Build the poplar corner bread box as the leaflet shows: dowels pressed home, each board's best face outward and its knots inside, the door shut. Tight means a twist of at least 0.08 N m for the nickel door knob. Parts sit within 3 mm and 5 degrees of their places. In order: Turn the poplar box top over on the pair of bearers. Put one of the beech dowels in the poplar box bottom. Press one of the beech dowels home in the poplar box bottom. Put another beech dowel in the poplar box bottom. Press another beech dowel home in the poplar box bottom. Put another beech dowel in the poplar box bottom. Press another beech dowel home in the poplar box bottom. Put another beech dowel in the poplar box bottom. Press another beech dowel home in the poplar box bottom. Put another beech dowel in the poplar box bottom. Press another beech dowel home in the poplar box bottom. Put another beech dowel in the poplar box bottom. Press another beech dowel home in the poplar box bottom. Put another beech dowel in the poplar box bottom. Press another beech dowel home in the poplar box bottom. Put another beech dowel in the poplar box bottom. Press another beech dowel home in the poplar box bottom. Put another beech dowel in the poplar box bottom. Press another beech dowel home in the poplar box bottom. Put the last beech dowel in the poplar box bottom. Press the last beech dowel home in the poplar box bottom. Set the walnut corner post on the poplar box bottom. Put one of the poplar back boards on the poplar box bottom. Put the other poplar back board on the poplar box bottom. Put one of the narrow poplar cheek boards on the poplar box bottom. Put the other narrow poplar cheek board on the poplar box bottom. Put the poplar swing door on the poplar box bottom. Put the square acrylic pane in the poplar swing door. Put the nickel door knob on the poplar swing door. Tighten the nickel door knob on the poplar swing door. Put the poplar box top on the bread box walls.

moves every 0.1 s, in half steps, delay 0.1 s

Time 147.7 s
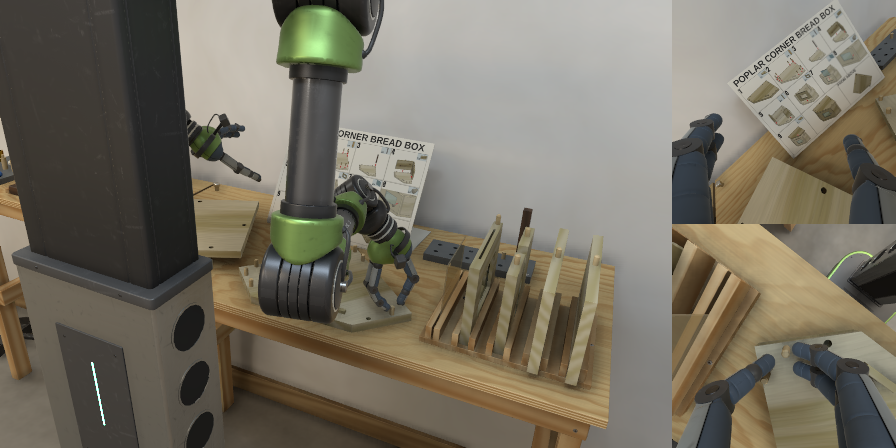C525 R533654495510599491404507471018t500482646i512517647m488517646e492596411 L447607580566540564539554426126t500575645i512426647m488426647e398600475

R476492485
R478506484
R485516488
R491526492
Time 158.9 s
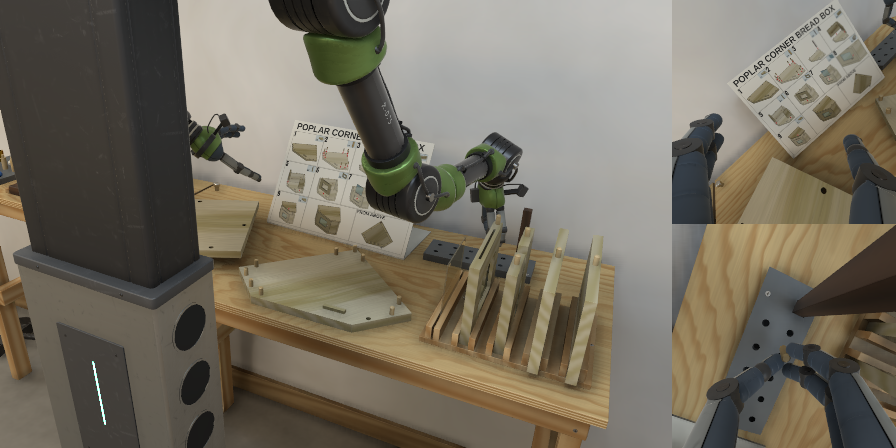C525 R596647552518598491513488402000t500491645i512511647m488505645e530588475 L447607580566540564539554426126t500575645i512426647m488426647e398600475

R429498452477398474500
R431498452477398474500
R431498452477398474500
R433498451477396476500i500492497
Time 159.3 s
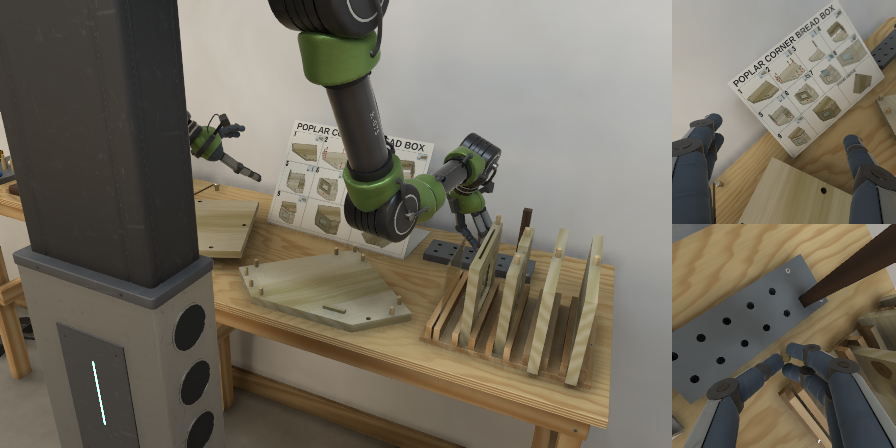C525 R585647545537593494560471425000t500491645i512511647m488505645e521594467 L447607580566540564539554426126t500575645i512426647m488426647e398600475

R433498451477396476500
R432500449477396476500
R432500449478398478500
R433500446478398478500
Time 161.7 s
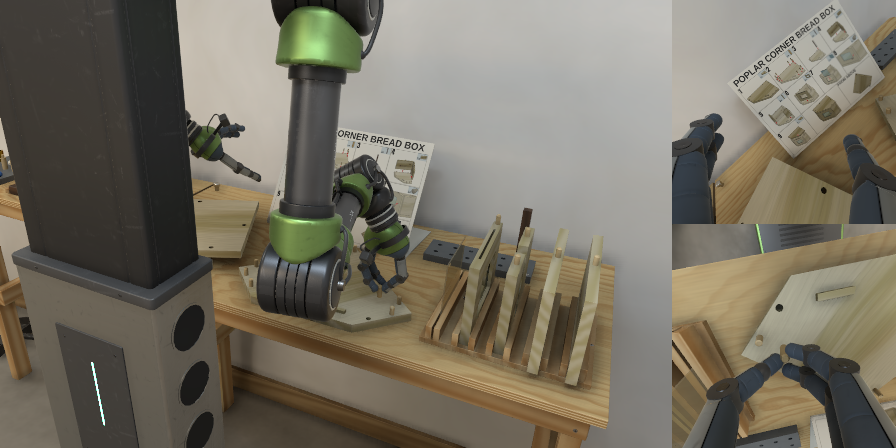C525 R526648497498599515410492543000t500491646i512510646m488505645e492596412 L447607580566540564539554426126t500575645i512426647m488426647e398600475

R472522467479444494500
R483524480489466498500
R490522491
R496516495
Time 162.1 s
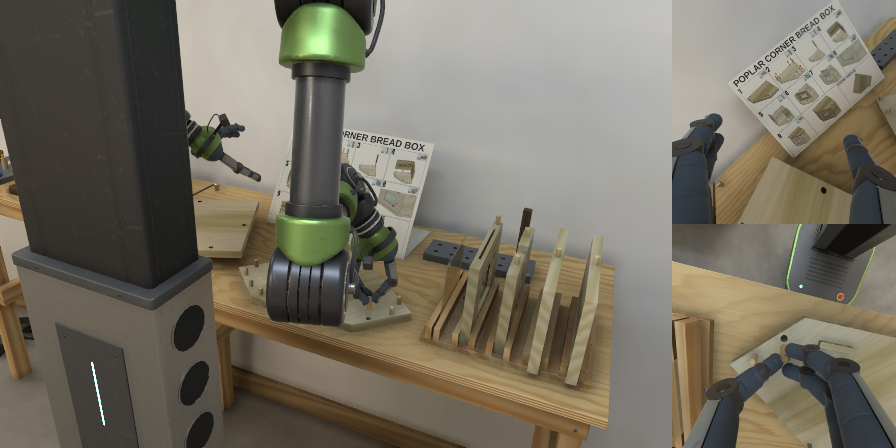C525 R521651491499600501400499510000t500491646i512510646m488505645e495595406 L447607580566540564539554426126t500575645i512426647m488426647e398600475

hold
hold
hold
hold
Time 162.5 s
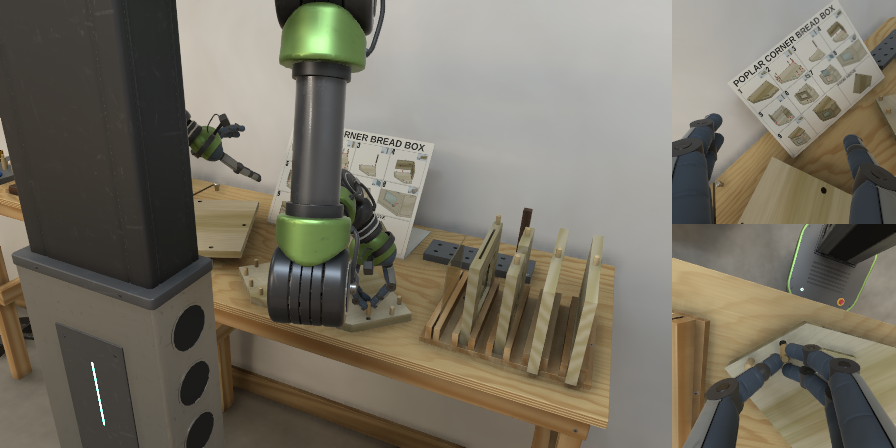C525 R521653490499600501400499507000t500491646i512510646m488505645e495594406 L447607580566540564539554426126t500575645i512426647m488426647e398600475

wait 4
R500500500
hold
hold
R500502500
R499504498
R501508497
R501512497
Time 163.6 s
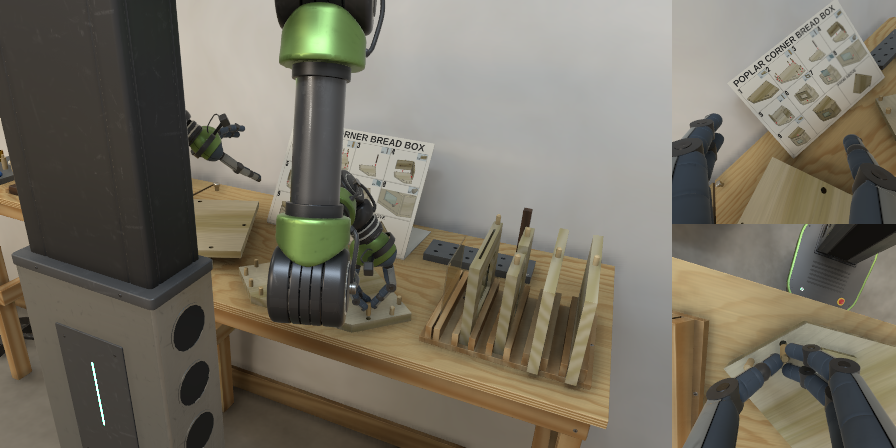C525 R521653491499600501400499507000t500491646i512510646m488505645e495594406 L447607580566540564539554426126t500575645i512426647m488426647e398600475

R501516497
R499518498
R499518498
R499516498i500495498
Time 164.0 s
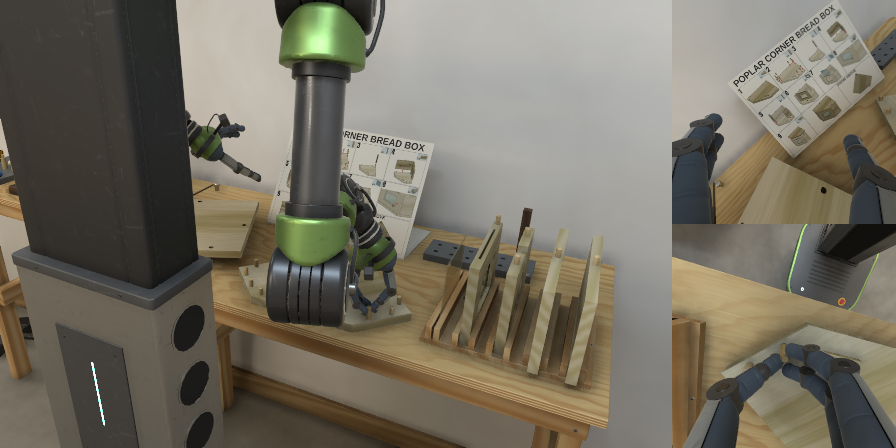C525 R521656490499600500400499507000t500491646i512510646m488505645e495594406 L447607580566540564539554426126t500575645i512426647m488426647e398600475

Rt500501499i500498499
R500506500t500499500i500501500m500501500
Rt500498500i500502500m500503500
Rt500497500i500503500m500504500
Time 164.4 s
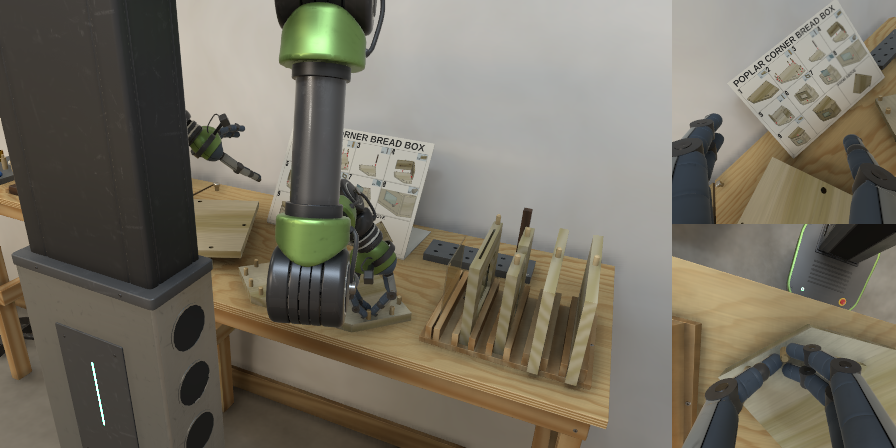C525 R521658490499600501400499506001t500489646i512511647m488505645e495594406 L447607580566540564539554426126t500575645i512426647m488426647e398600475

Rt500496500i500504500m500505500
Rt500493500i500506500m500508501
Ri500504500m500508502
Ri500502500
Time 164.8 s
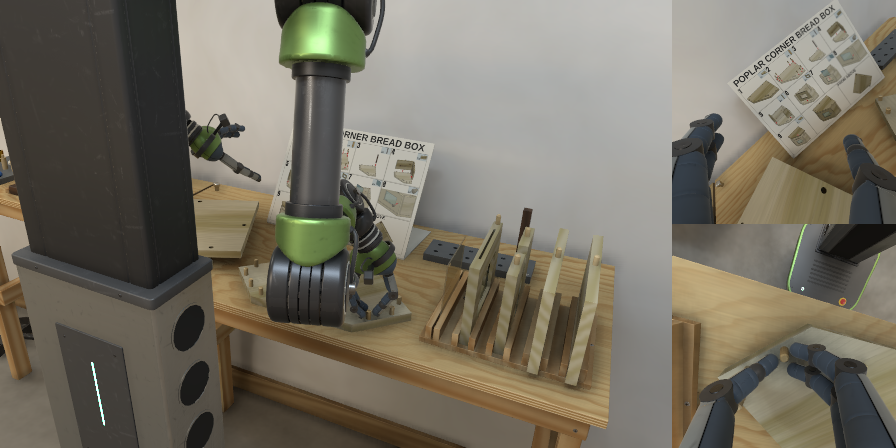C525 R521658491499600501400499507012t500484646i512516647m488512645e495594406 L447607580566540564539554426126t500575645i512426647m488426647e398600475

Rt500499500m500504501
R499496498
R499484498
R497472497
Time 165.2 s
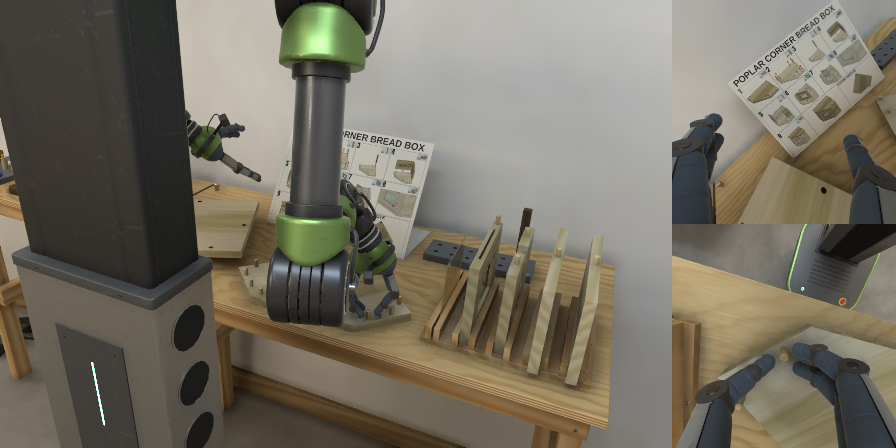C525 R521658491499600501400499507018t500482646i512517647m488516646e495594406 L447607580566540564539554426126t500575645i512426647m488426647e398600475

R492466496
R488468496
R479480494
R475492494
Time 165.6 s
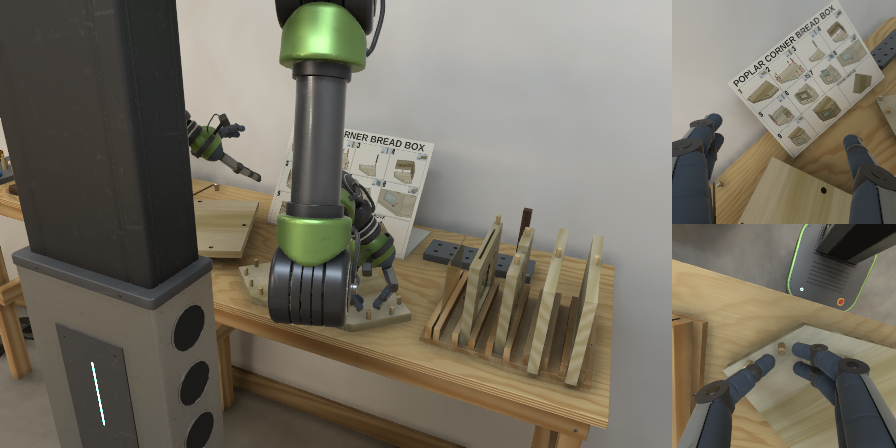C525 R520653490499600501400499507018t500482646i512517647m488517646e495594405 L447607580566540564539554426126t500575645i512426647m488426647e398600475

R477506493
R484516495
R491526497
R495532497
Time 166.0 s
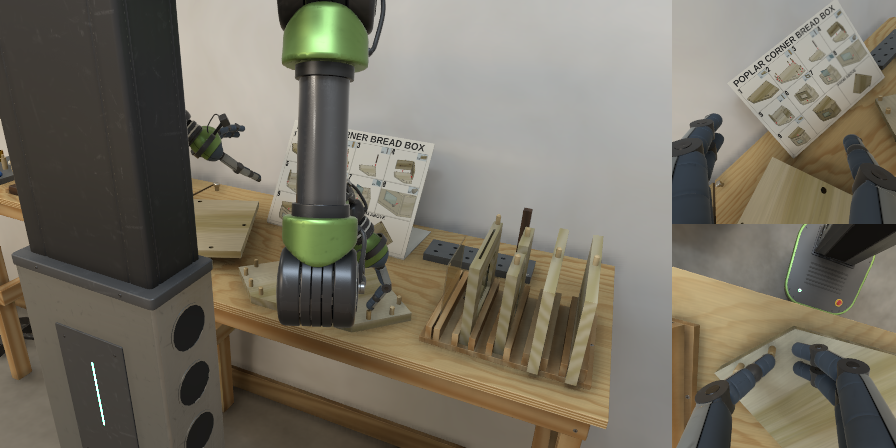C525 R517654489499600501400499506018t500482646i512517647m488517646e498594404 L447607580566540564539554426126t500575645i512426647m488426647e398600475

R496534499
R495538497t500501500
R496536499
R495530497
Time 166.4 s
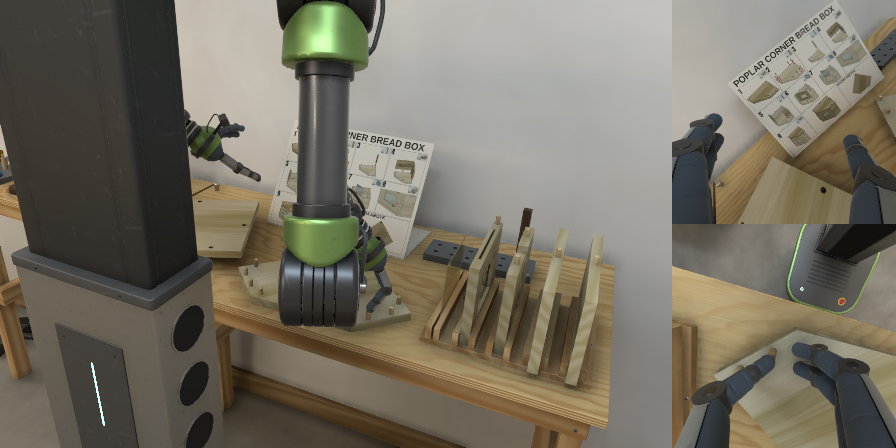C525 R517655490502600501400502507018t500482644i512517647m488517646e498594404 L447606580566539564539554426126t500575645i512426647m488426647e398600475

R495510497497498505500
R495488497t500500503
R495470497
R497458499t500501502
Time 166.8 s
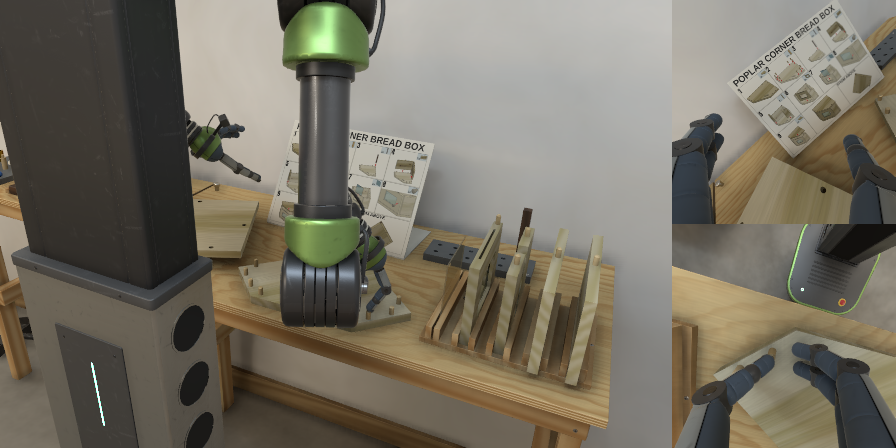C525 R517655489501600500400501506019t500481645i512517647m488517646e499594404 L447607580566540564539554426126t500575645i512426647m488426647e398600475

R499460498
R499474498t500500499
Rt500500499
hold
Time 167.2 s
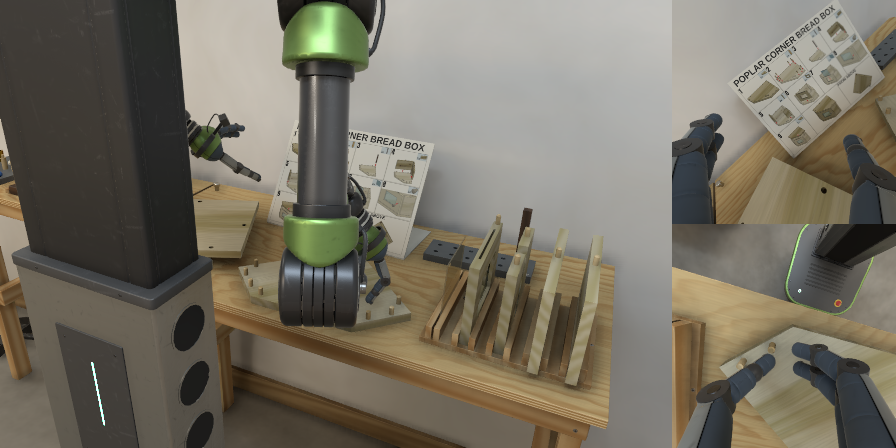C525 R516649489500600500400500506018t500482646i512517647m488517646e498594404 L447606580566539564539554426126t500575645i512426647m488426647e398600475

hold
hold
R506496506503510503500t500492500i500508500m500508500
R518492515507522508500
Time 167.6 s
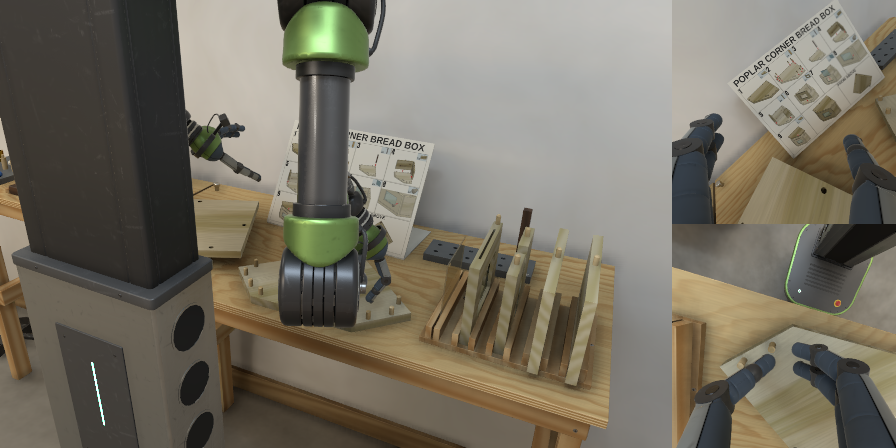C525 R516649489500600500400500506018t500482646i512517647m488517646e498594404 L447607580566540564539554426126t500575645i512426647m488426647e398600475

R536486532516544516500t500494500i500506500
R554480547522564522500
R568476559528580526500
R577474565532588532500
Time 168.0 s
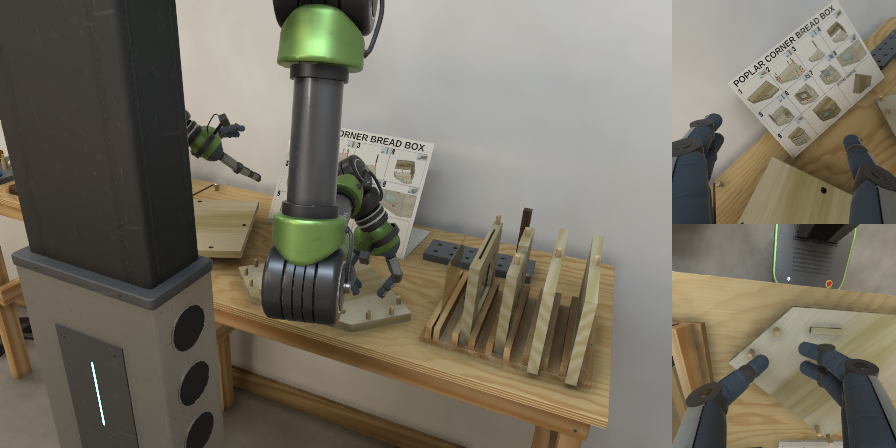C525 R522647495492599510405489529032t500475646i512524647m488524647e494595409 L447606580566540564539554426126t500575645i512426647m488426647e398600475

R581472566534592533500
R585470564537594534500
R584470562537594534500
R586468560539594533500
